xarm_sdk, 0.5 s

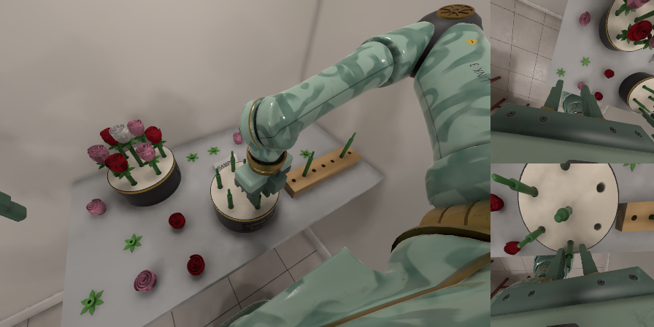R 338 -175 134, 1 1 -100, 18 -98 -1, 28. L 410 210 274, 6 1 -100, 13 -99 0, 34. Base. Camera 161 -37 507, 57 -31 -76, -48 -88 0
right.set_servo_cartesian([338.2, -174.8, 133.6, -179.6, -0.7, 10.3])
right.set_gripper_position(215)
left.set_servo_cartesian([410.4, 209.7, 274.0, -179.8, -3.6, 7.3])
left.set_gripper_position(266)
base.move(0.0, 0.0, 0.0)

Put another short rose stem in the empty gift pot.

right.set_servo_cartesian([338.5, -175.0, 156.7, -180.0, -0.7, 10.3])
left.set_servo_cartesian([410.2, 209.6, 274.3, -179.8, -3.7, 7.3])
base.move(0.2, 0.0, 0.0)
